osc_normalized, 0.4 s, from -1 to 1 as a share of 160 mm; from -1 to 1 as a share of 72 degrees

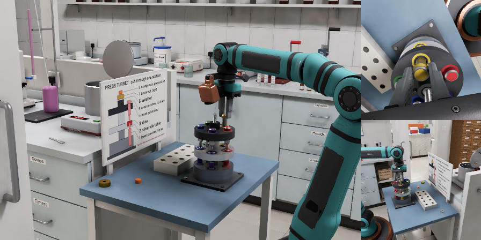R 428 -69 1046, 0 0 -100, -99 11 0, 25. Camera -548 1196 1442, 67 -70 -26, -72 -69 1

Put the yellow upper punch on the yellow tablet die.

[-0.001, 0.000, -0.137, 0.000, 0.000, 0.000, 0.98]
